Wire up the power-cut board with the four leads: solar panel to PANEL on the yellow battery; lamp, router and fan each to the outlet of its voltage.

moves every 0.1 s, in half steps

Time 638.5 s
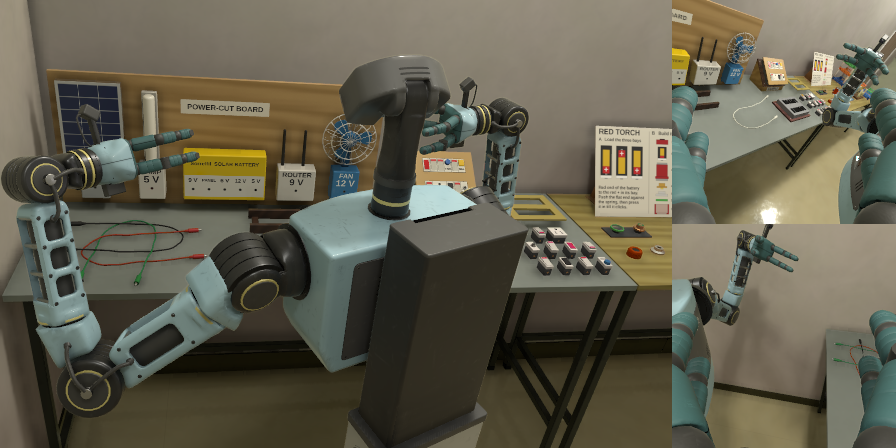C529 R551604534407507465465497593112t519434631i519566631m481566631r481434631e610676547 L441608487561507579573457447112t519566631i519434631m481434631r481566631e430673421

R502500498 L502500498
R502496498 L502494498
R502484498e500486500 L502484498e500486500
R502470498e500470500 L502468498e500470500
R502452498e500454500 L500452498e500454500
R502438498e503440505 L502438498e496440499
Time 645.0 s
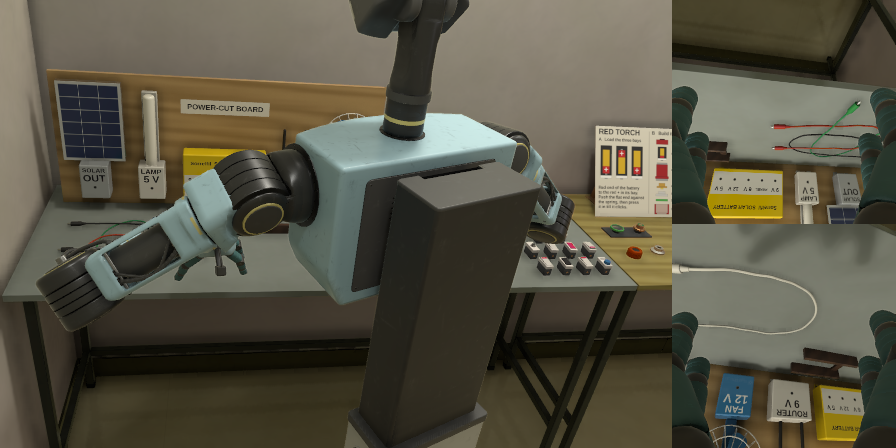C529 R544683571479590538413500451112t519434631i519566631m481566631r481434631e629644529 L456683516486590541405499469112t519566631i519434631m481434631r481566631e426637427

hold
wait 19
B505501497
B513503491
L498500502 B523506484
B532508479
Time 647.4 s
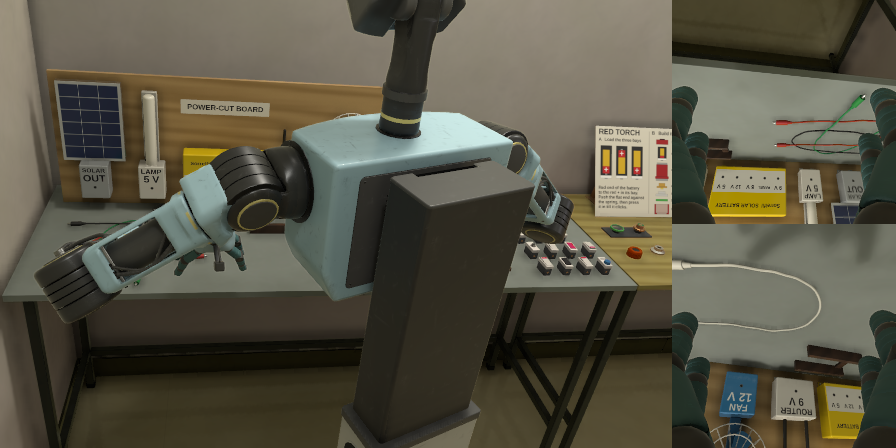C529 R544683574479590539412500453112t519434631i519566631m481566631r481434631e627644530 L454682521486590542404499471112t519566631i519434631m481434631r481566631e422637433

R495502503 B540510474
B547511469
B552512465
B556512462
B559513460
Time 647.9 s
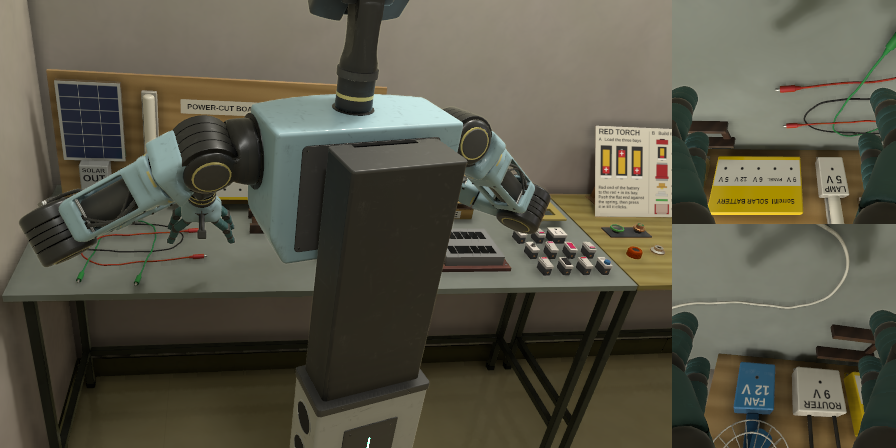C529 R540683591484590541407500463112t519434631i519566631m481566631r481434631e617643539 L445683548491590543402499481112t519566631i519434631m481434631r481566631e402637468

B560513459
B560513460
B558513462
B554513464
B549511467
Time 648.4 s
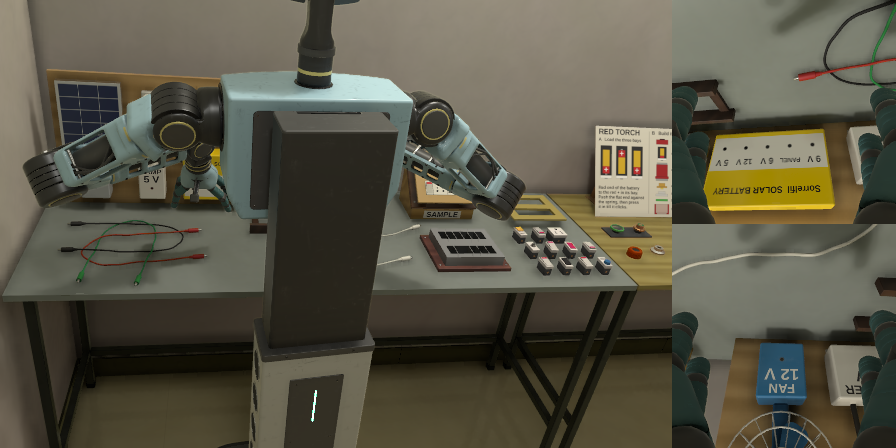C529 R538683617491590543402500478112t519434631i519566631m481566631r481434631e607643551 L438683590498590544400499497112t519566631i519434631m481434631r481566631e384637513

B543510471
B535508476
B527507481
B518504488
B509502494
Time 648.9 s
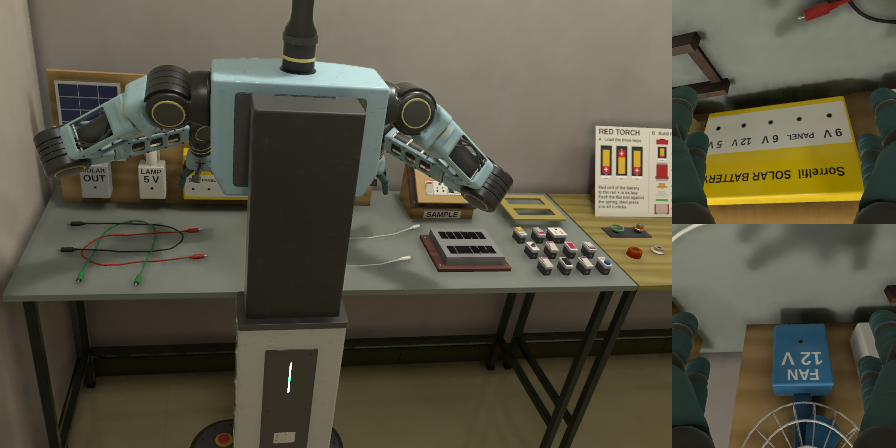C529 R540683630494590543401500486112t519434631i519566631m481566631r481434631e603643559 L437683612502590544400499506112t519566631i519434631m481434631r481566631e377637539

hold
hold
hold
hold
hold
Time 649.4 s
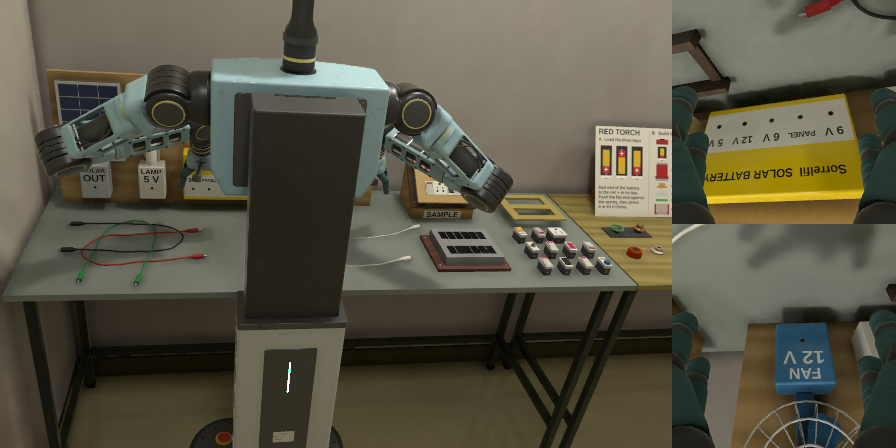C529 R540683630494590544401500487112t519434631i519566631m481566631r481434631e603643559 L437683612502590544400499506112t519566631i519434631m481434631r481566631e377637540

hold
hold
hold
R506504491t500508500i500492500m500492500r500508500 L493496495t500492500i500508500m500508500r500492500
R513512482498504502500t500512500i500488500m500488500r500512500 L485496491498498500500t500488500i500512500m500512500r500488500
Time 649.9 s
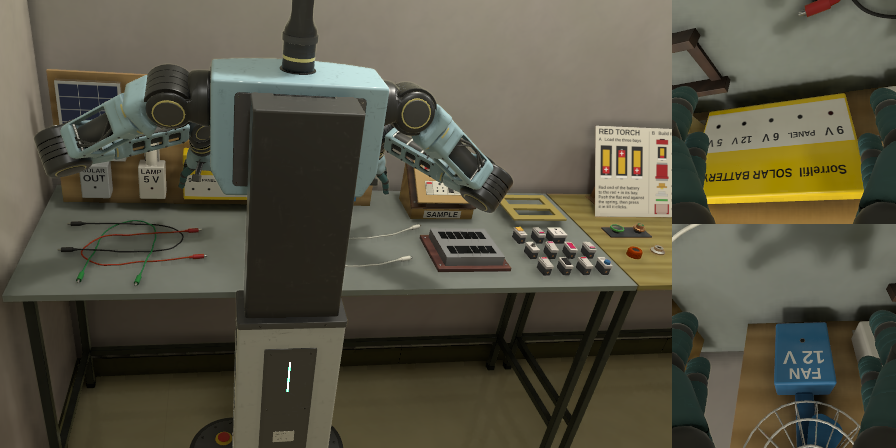C529 R540683630494590544401500487112t519435631i519565631m481565631r481435631e603643559 L437683612502590544400499506112t519565631i519435631m481435631r481565631e377637540

R527522466491514504500t500511500 L471490482490492498500t500488500i500512500m500512500r500488500
R538532450482526507500t500511499i500489499m500489499r500511499 L456486472482486499500t500489500i500511500m500511500r500489500
R544540439474546511500t500511500i500489500m500489500r500511500 L444482463472478499500t500489500i500511500m500511500r500489500
R547542433469564515500t500511495i500489497m500489497r500511497 L436478460464474499500t500489495i500511497m500511497r500489497
R547544433468578517500t500513488i500488490m500488490r500512490 L436476462464472499500t500489489i500511492m500511492r500489492
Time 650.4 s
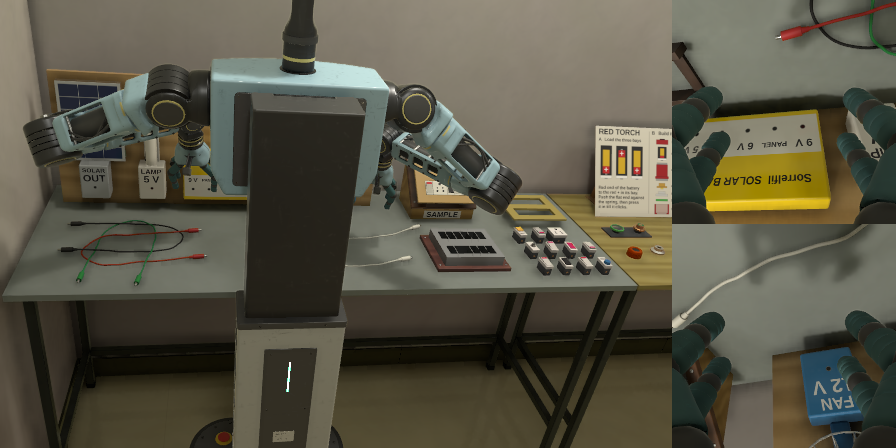C529 R547689621497594533401494508077t519454631i519547631m481547631r481453631e605641551 L429680607499595532400500496077t519546631i519453631m481453631r481547631e373630537

R549546434470586517500t500517483i500486486m500486486r500514486 L439478464467476500500t500484483i500513486m500513486r500487486
R549548434473590515500t500514484i500484483m500484483r500516483e473524426 L450484471478482500500t500486485i500516483m500516483r500484483
R551550434477592514500t500510489i500487486m500487486r500513486e466524419 L464488477486488499500t500496500i500509498m500509498r500491498
R552550436482594511500t500501500i500497498m500497498r500503498 Lt500499498i500503495m500503495r500497495
R554550439484592507500t500507497i500489495m500489495r500511495 Lt500498498i500501499m500501499r500499499
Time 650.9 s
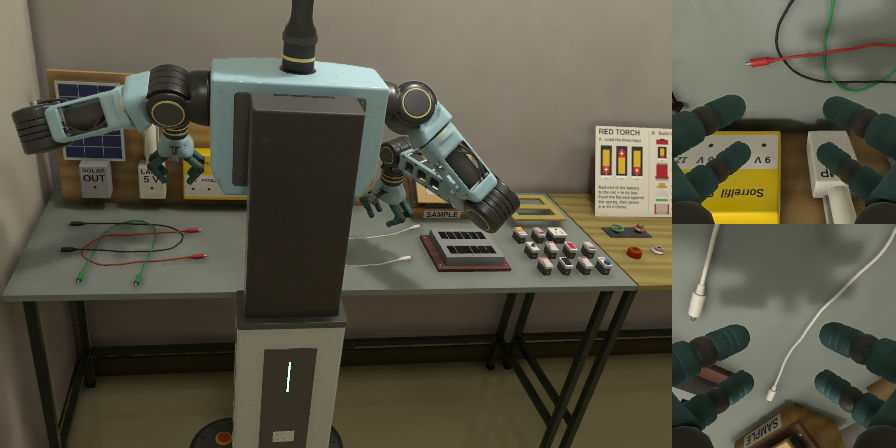C529 R556698609500598518420489560040t519473611i519529614m481529614r481471614e600645536 L420677601497598517401500485046t519531617i519469619m481469619r481531619e370624535

R556550439485580505500t500502499i500498499m500498499r500502499 L497498495t500490492i500512493m500512493r500488493
R556548441487562502500t500507495i500489494m500489494r500511494 Lt500499497i500502496m500502496r500498496
R546540449492540501500t500509494i500486491m500486491r500514491 Lt500496498i500508496m500508496r500492496
R534528461494522499500t500500499i500499497m500499497r500501497 Lt500503501i500497498m500497498r500503498
R521516475t500495502i500507501m500507501r500493501
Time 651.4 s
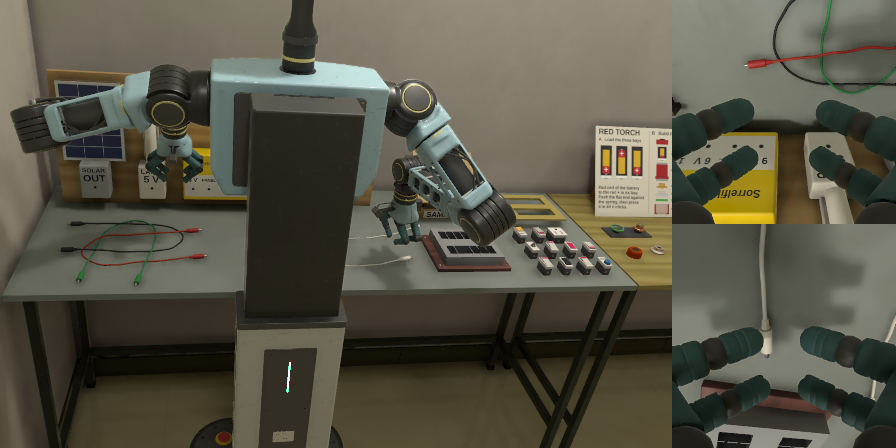C529 R566707598503600508456494589020t519481608i519517608m481517608r481483608e595645524 L419677601497599516401499484035t519526612i519475613m481475613r481525613e369623535

Lt500502500
Rt500495502 Lt500501500
hold
hold
hold
R500506498t500509498i500491498m500491498r500509498
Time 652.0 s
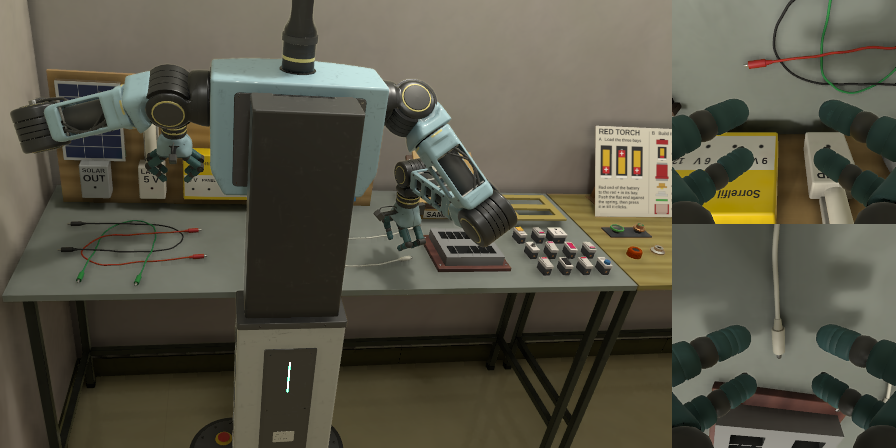C529 R568709596504600507458495591036t519474611i519526611m481526611r481474611e595644522 L419677601497599516401499484040t519528613i519472613m481472613r481528613e369623535

R499516496498500502500t500504499i500494498m500494498r500506498
R497534493490498508500t500502499i500498499m500498499r500502499
R496550491485498514500t500502499i500498499m500498499r500502499
R498562491485498514500t500507496i500491495m500491495r500509495
R497566493488498512500t500505500i500495500m500495500r500505500
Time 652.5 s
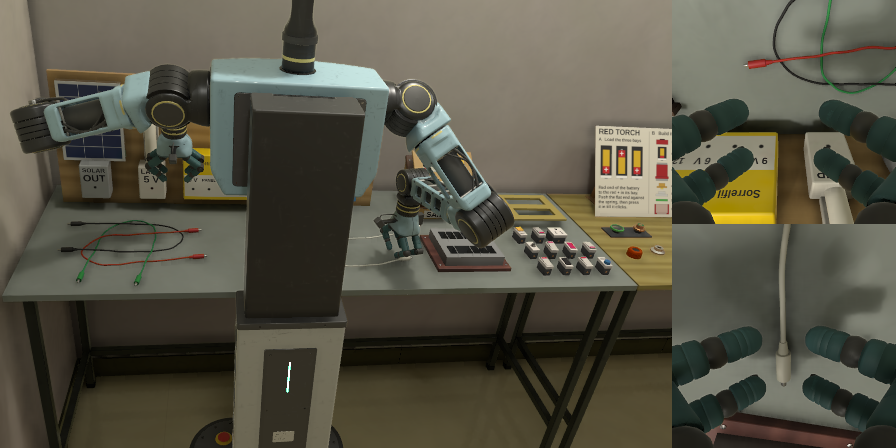C529 R567717595498600500457499590019t519482608i519518608m481518608r481482608e595646524 L419677601497599516401499484040t519528613i519472613m481472613r481528613e369623535

R499556496t500504501i500495501m500496501r500504501
R499542496t500503502i500497502m500497502r500503502
Rt500505500i500496501m500496501r500504501
Rt500505500i500495500m500495500r500505500
R501508496t500505500i500495500m500496501r500504501
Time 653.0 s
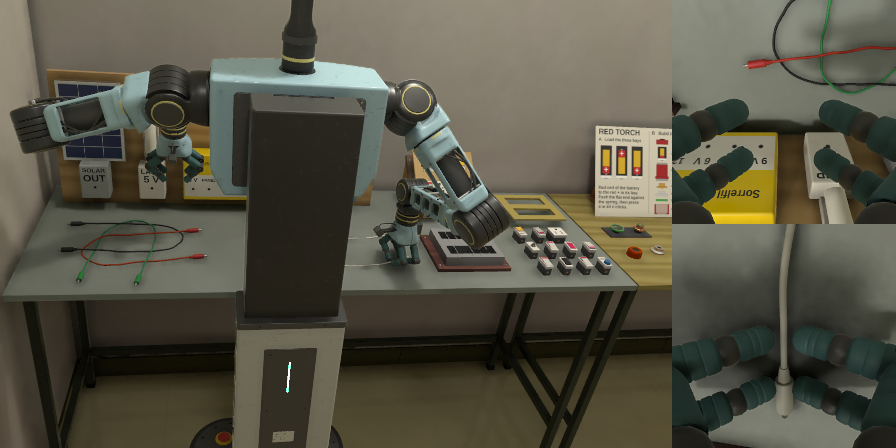C529 R567723595496600498457500590009t519487609i519513609m481513608r481487608e593648526 L419677601497599517401499484040t519528613i519472613m481472613r481528613e369623535

Rt500505500i500495500m500501501r500499501
Rt500505500i500495500
Rt500505500i500495500
R500506498t500505500i500495500
Rt500505500i500495500
Rt500502498i500497498m500498500r500502500
Rt500506494i500490492m500491495r500509495
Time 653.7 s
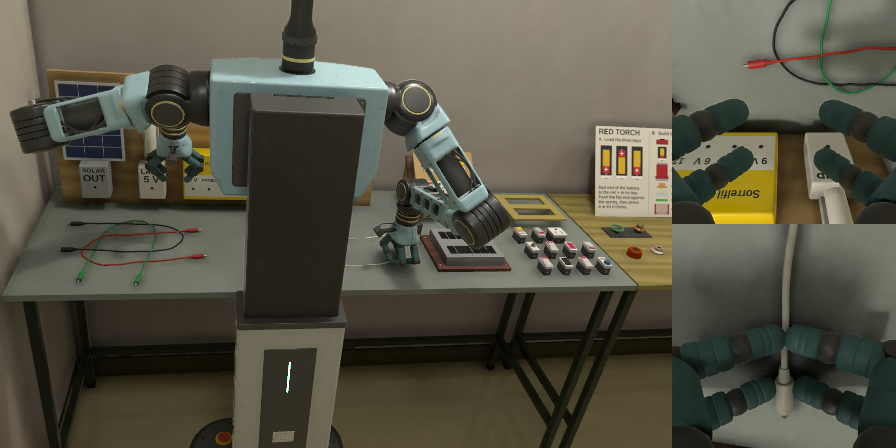C529 R567723595495600498457500590000t519494610i519508610m481513608r481487608e593648526 L419677601497599517401499484040t519528613i519472613m481472613r481528613e369623535

Rt500510490i500484485m500485489r500515489
Rt500512490i500483484m500484488r500516488
hold
Rt500511491i500484486
hold
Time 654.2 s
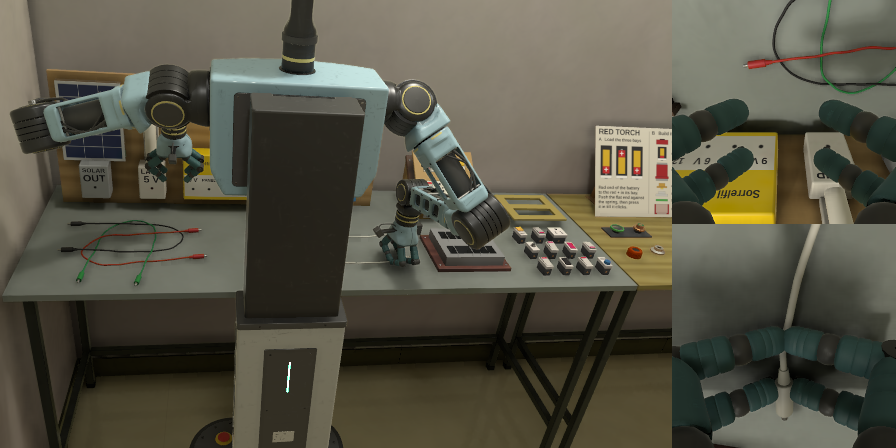C529 R567723595496600498457500590000t519495608i519506608m481510606r481489606e593648526 L419677601497599517401499484040t519528613i519472613m481472613r481528613e369623535

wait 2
Re518488511
Re533478520
R500498498e538472523 L496502499t500499499i500502499m500502499r500498499
R500486498500500500500 L488506500t500495498i500508497m500508497r500492497
R494466497 L470514499502496500500t500498499i500503499m500503499r500497499
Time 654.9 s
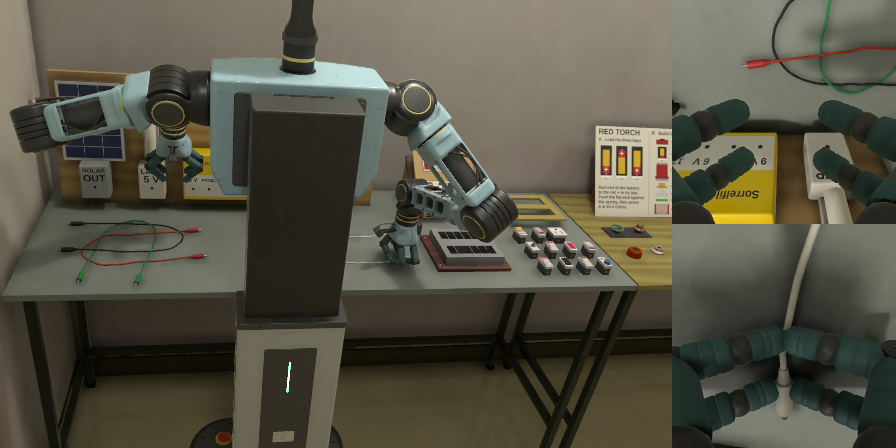C529 R567723595496600498457500590000t519495608i519506608m481510607r481489607e598645529 L418678601497599516401499484037t519527612i519473612m481473612r481527612e369623535

R482442497m500486489 L448526497504486501500t500494497i500509496m500509496r500491496
R456430494502498498500 L427536497510472502500t500502500i500497500m500497500r500503500
R420434491502494498500 L413544498520452504500t500502500i500497500m500497500r500503500
R390444490502490500500 L410548502528438503500
R370458490502484500500 L410550502536428505500
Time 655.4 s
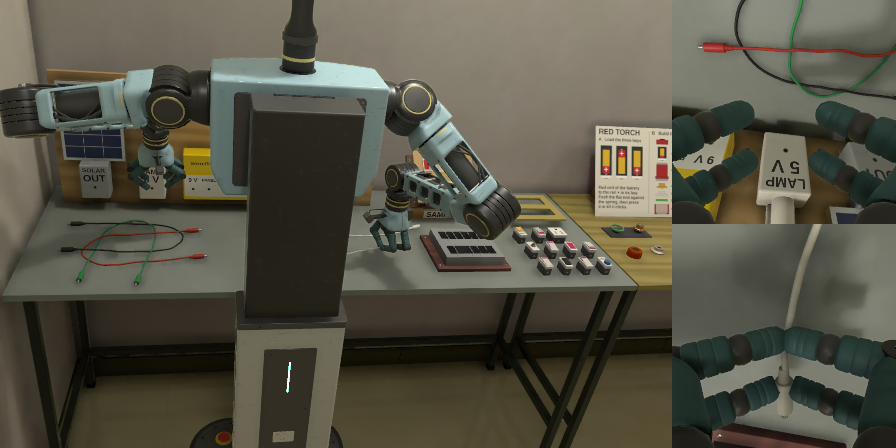C529 R556712594497600499455499589000t519495608i519506608m481510607r481490607e599645531 L405685601491597523407500463035t519526611i519475611m481475611r481525611e366613528

R360468489502476500500 L414548505536422501500
R356472488504470501500 L414546505531418496500
R354474487506464501500 L412546504524416490500
R354476487509460504500 L408546505519416485500
R356476488517456507500 L408546505516416481500
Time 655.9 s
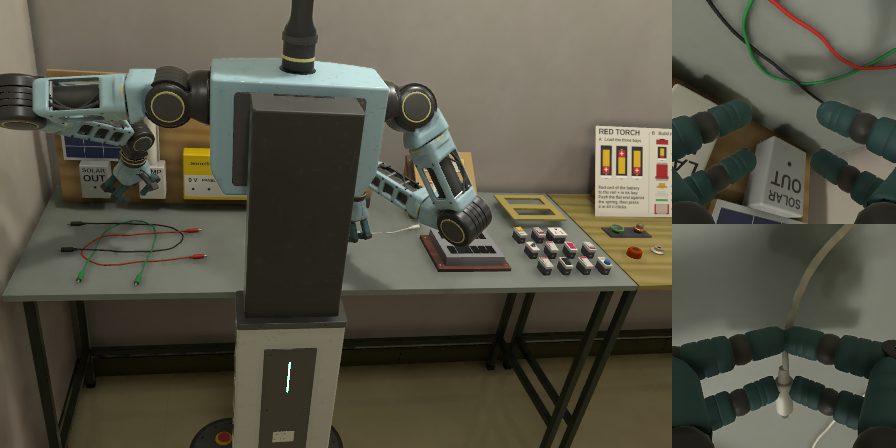C529 R528706592497600501438497578000t519495608i519506608m481510607r481490607e587657541 L387694603478592533441514421036t519526611i519474611m481474611r481526611e366608526

R358476486522456512500 L408544505510414477500
R360476487527456517500 L406542505505416474500
R362478487528456523500 L404542505499418471500
R364478487529456530500 L404542505495428473500
R364478487528456534500 L406540503492442476500
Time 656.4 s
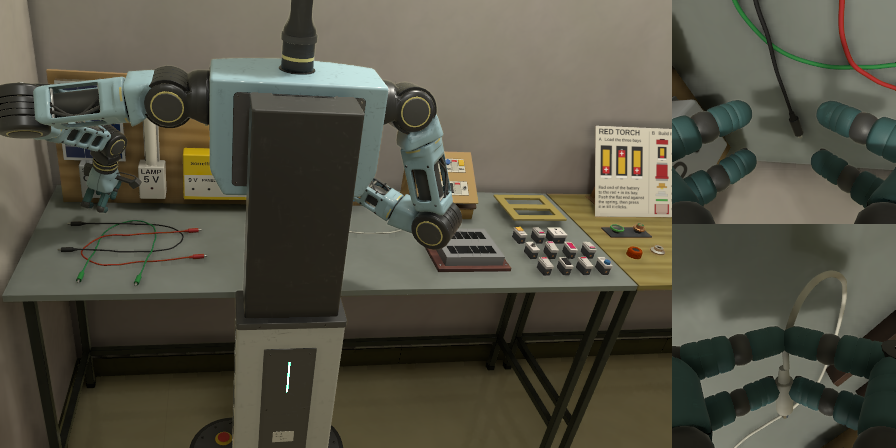C529 R500702590484597516419478555000t519495608i519506608m481510607r481490607e576663547 L367704604478595522496522402036t519526611i519474611m481474611r481526611e367613527

R364478487525456531500 L416536501493460482500
R362478487518456524500 L437526499496478489500
R360476489512456514500 L458518496
R357476490507454507500
R356478496504454503500 L490502498500498500500
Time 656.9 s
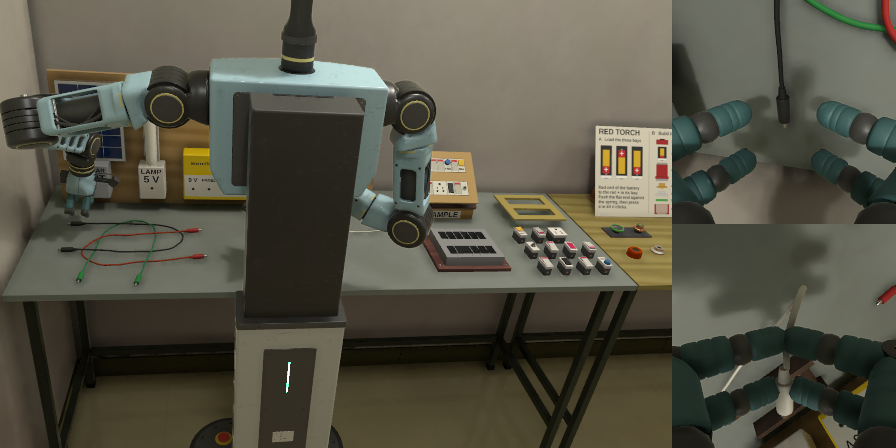C529 R472697588466592519411462526000t519495608i519506608m481510607r481490607e561667554 L355709604483597516515518403036t519526611i519474611m481474611r481526611e368619528

R357480504500452498500
R367486526497452495500 L500498498
R390498557495454495500
R429512587493458495500
R480526608491462496500
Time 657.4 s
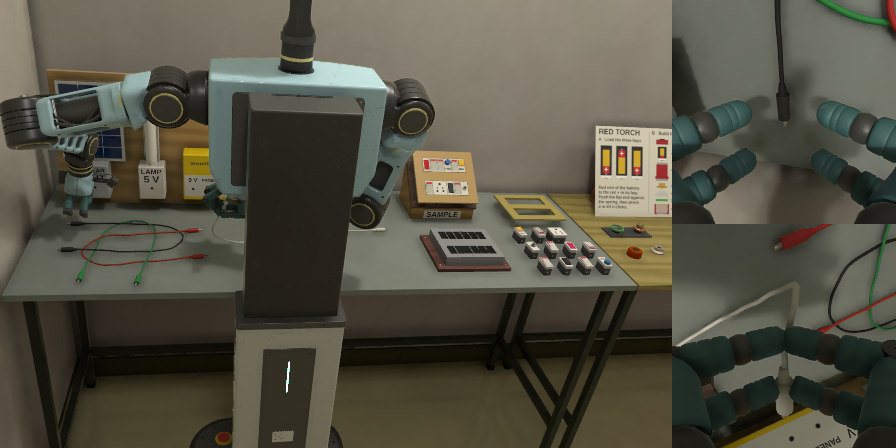C529 R447696595465594507406465497000t519495608i519506608m481510607r481490607e538664568 L354709604483597516515518403036t519526611i519474611m481474611r481526611e368619528

R525534620488468498500
R550538627486476499500
R557536624488484500500
R548532615492490501500
R531524595
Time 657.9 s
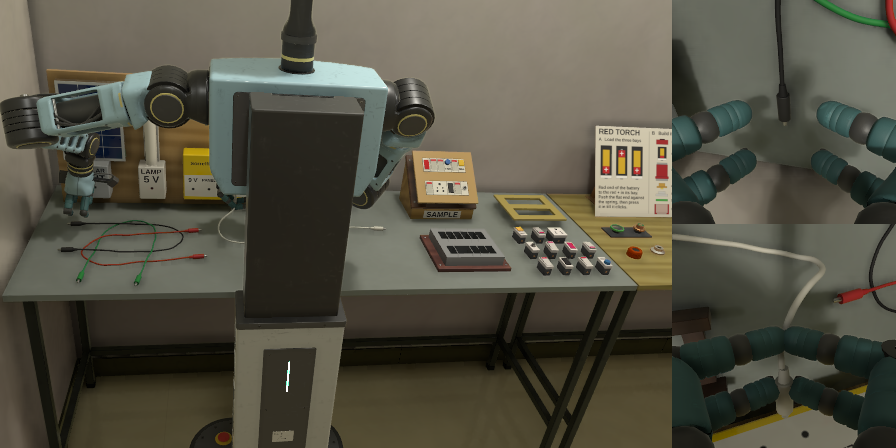C529 R454704618467594494407466484000t519495608i519506608m481510607r481490607e537659582 L355709604483597515515518403036t519526611i519474611m481474611r481526611e368618528

R518516570
R508508544
R504502523
hold
hold
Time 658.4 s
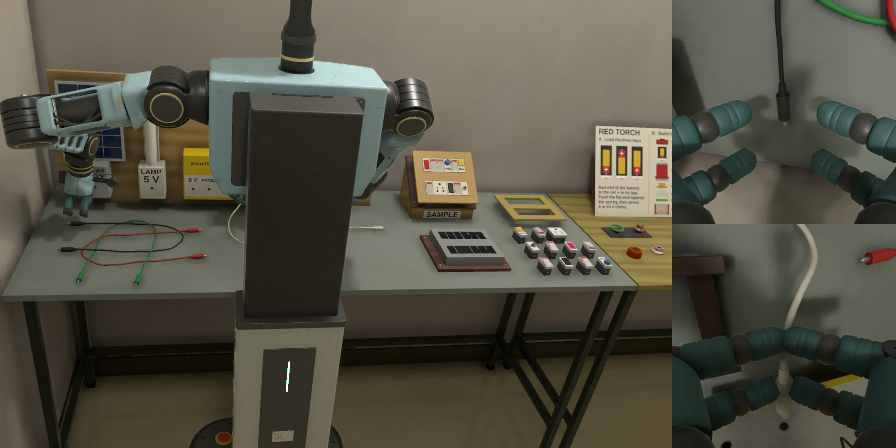C529 R456706628467594493407466484000t519495608i519506608m481510607r481490607e536656586 L354709604483597515515518403036t519526611i519474611m481474611r481526611e368618528

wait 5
L504498499
hold
hold
hold
R504498503
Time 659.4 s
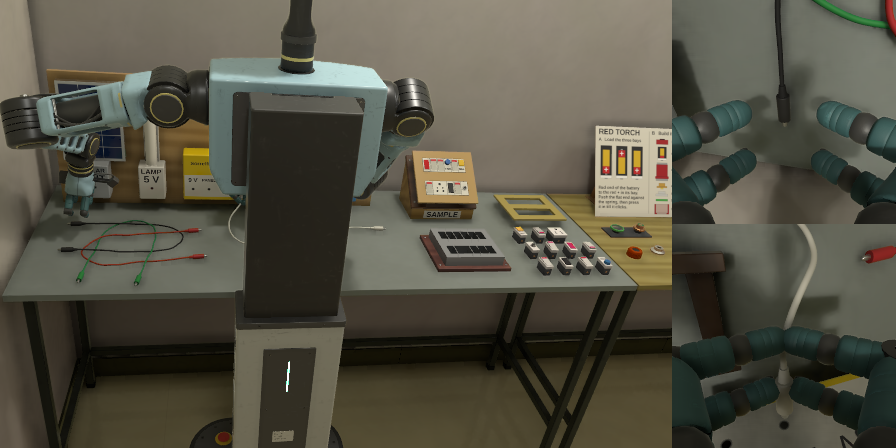C529 R456706628467594493407466484000t519495608i519506608m481510607r481490607e536656586 L355709604483597515515518403036t519526611i519474611m481474611r481526611e368618528

R503498507
R502498511
R502500513
R502500511
R501500508
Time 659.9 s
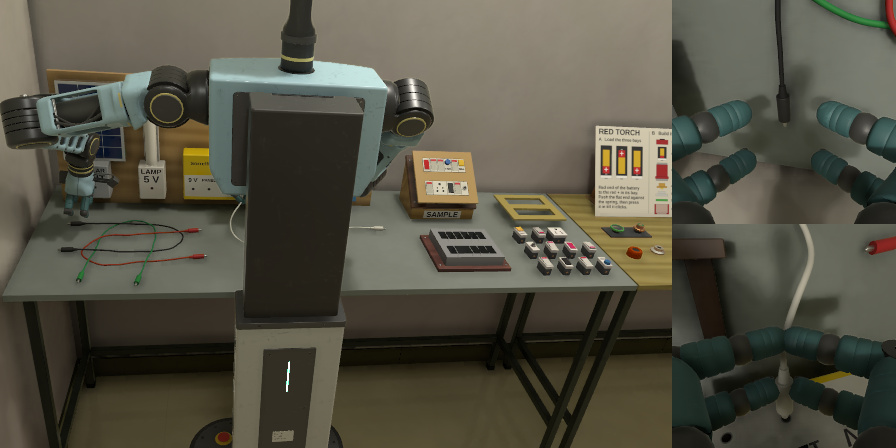C529 R456706630467594493407466484000t519495608i519506608m481510607r481490607e535655587 L355709604483597515515518403036t519526611i519474611m481474611r481526611e368619528

R501500508
R499500506
R501500506
R501500506
R501498506
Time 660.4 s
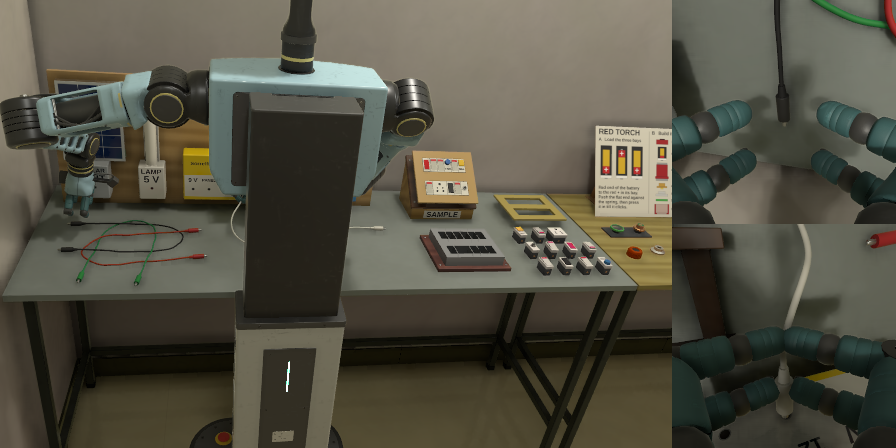C529 R456706632467594493407466484000t519495608i519506608m481510607r481490607e535654588 L355709604483597516515518403036t519526611i519474611m481474611r481526611e368618528

R501498506
R501498506
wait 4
R501498504
R501498506
R500498510
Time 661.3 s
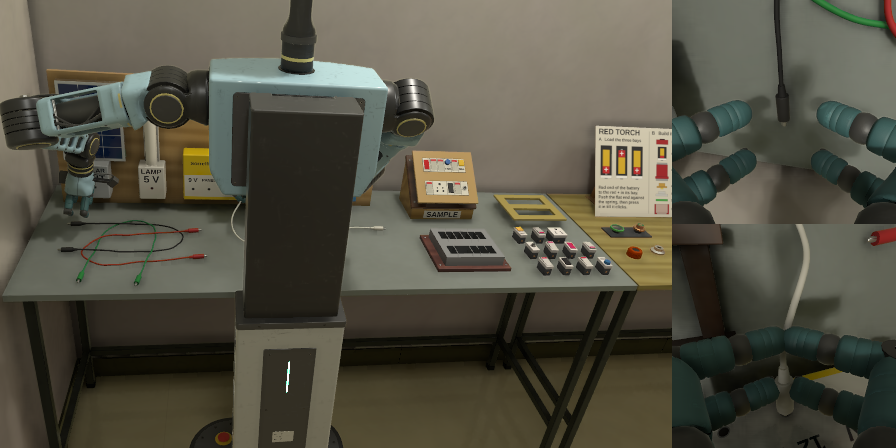C529 R455706632467594493407466484000t519495608i519506608m481510607r481490607e534654589 L355709604483597516515518403036t519526611i519474611m481474611r481526611e368619528

R499498514
R499498518
R498498520 L502498500
R499498518
R499498514
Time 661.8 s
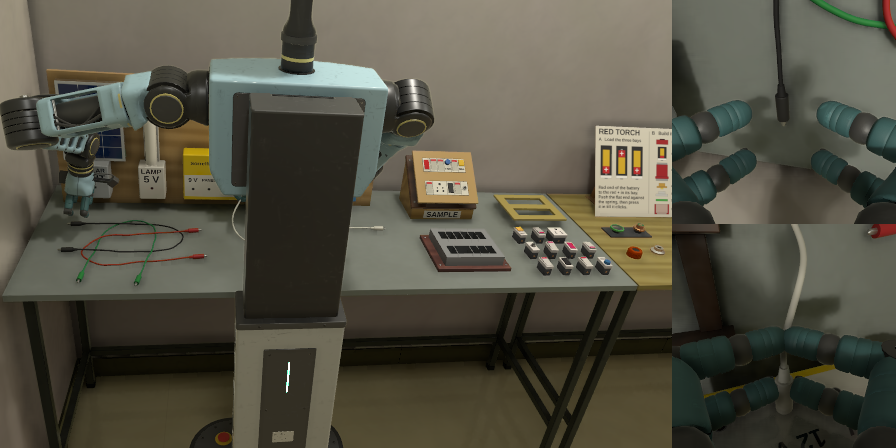C529 R455706634467594493407466484000t519495608i519506608m481510607r481490607e533653590 L355709603483597516515518403036t519526611i519474611m481474611r481526611e368619528

hold
hold
R502498513
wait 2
R503498505
R505498497t500510491r500514489
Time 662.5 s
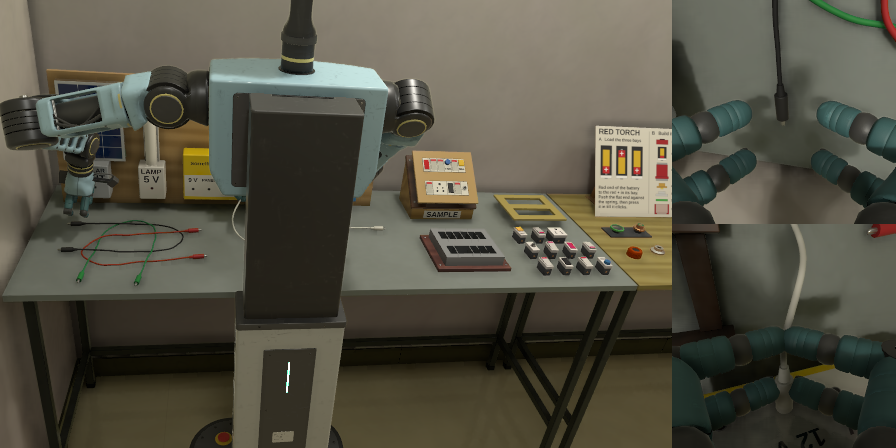C529 R455706634467594494407466484000t519495608i519506608m481510607r481490607e533653590 L355709603483597516515518403036t519526611i519474611m481474611r481526611e368619528

Rt500505495i500490491m500490493r500510493
Rt500495499i500502498m500500499r500500499
Rt500490500i500511500m500507501r500493501
Rt500489501i500513501m500507502r500492502
Rt500489502i500512502m500507502r500492502
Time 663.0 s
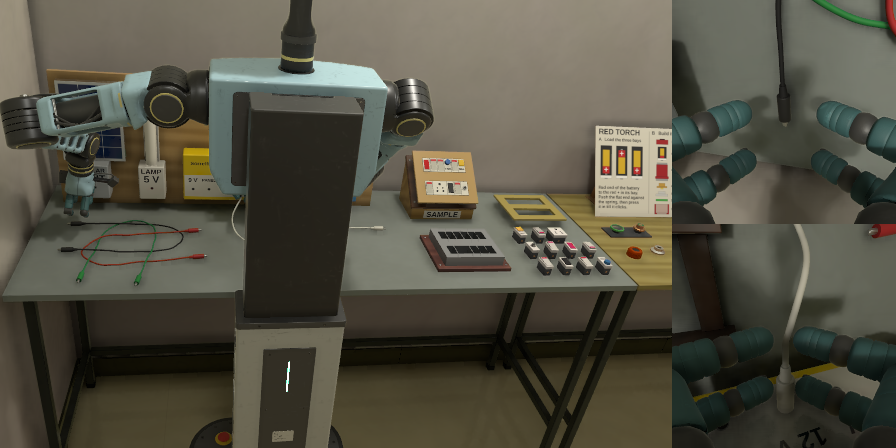C529 R455706634467594493407466484014t519485608i519515608m481516609r481484608e534653589 L355709604483597515515518403036t519526611i519474611m481474611r481526611e368619528

Rt500495501i500506501m500504501r500496501
Ri500501500m500501500r500499500
hold
Ri500499500
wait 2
R502498498
R507490495
R516480491
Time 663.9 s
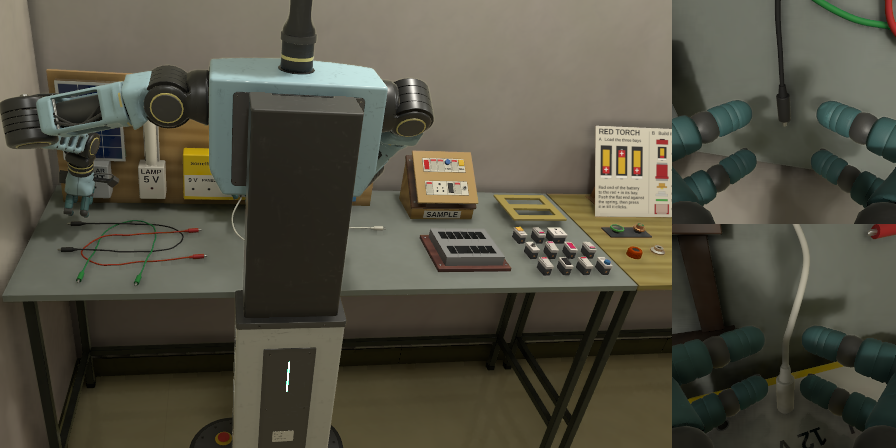C529 R455706633467594493407466484020t519481609i519518609m481518609r481482609e534653589 L355709604483597515515518403036t519526611i519474611m481474611r481526611e368618528

R541470487504500501500
R567464488508502499500e561528479
R601472492523504496500
R627482497538506493500t500494500i500506500m500506500r500494500
R641494497551510489500t500492502i500508502m500508502r500492502
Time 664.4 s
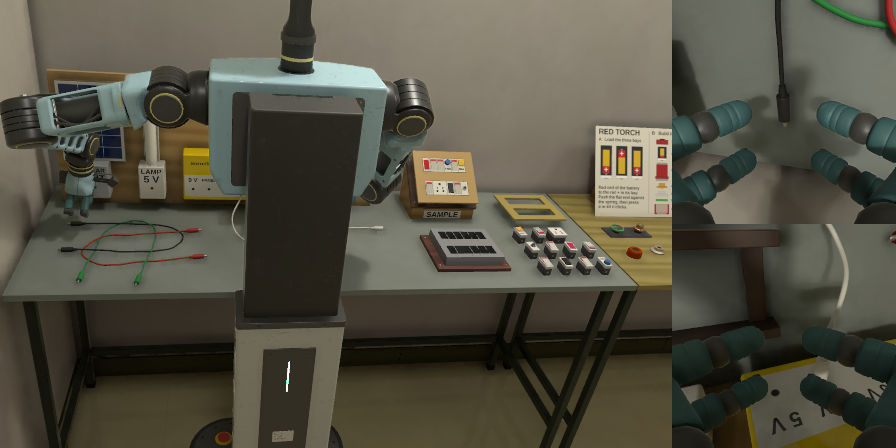C529 R466700632467595501407468483020t519481609i519518609m481518609r481482609e548659585 L355709604483597515515518403036t519526611i519474611m481474611r481526611e368618528

R645500498553516489500i500508502
R643502498544532492500
R638504499531550500500
R626504501513568506500m500501500
R618506501499580514500e553506424
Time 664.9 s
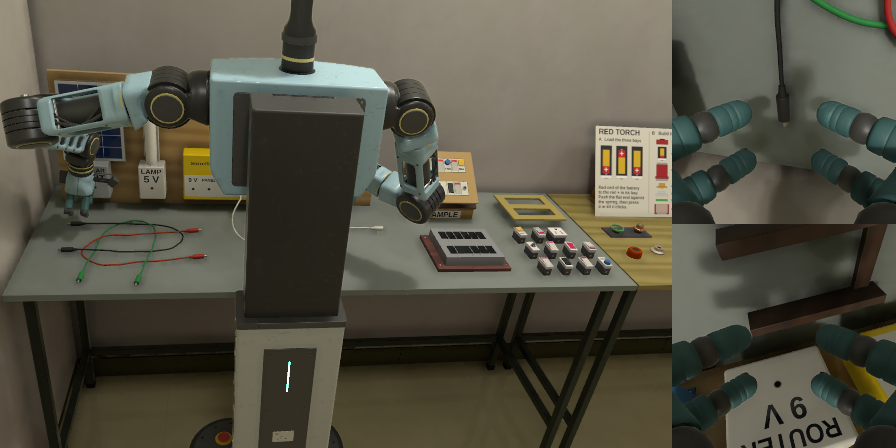C529 R494701633475591533403476494036t519474611i519526611m481526611r481474611e572662571 L355709604483597516515518403036t519526611i519474611m481474611r481526611e368619528

R611508502490586519500e531506428
R607510503486588520500
R605512505482590519500
R605514505479590516500
R604516507475590514500
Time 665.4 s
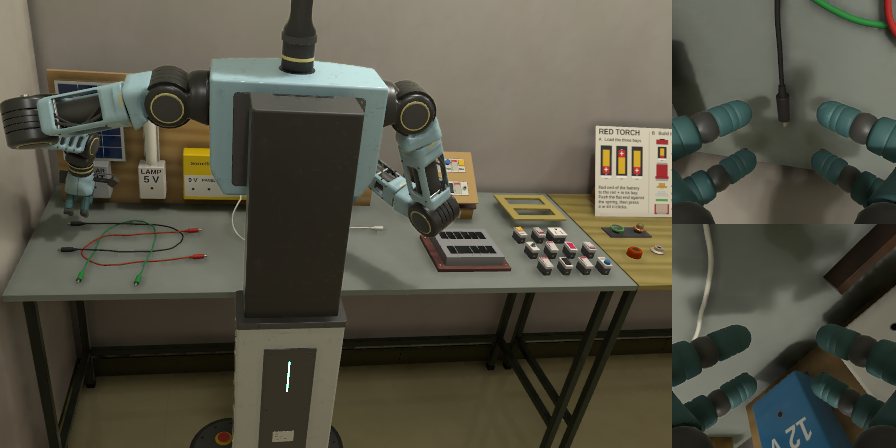C529 R517702634486592537423466555036t519474611i519526611m481526611r481474611e576663558 L355709604483597516515518403036t519526611i519474611m481474611r481526611e368619528

R604516507474590511500
R608518508474588509500
R610520508476584508500
R609522506481570505500
R603522505486552501500
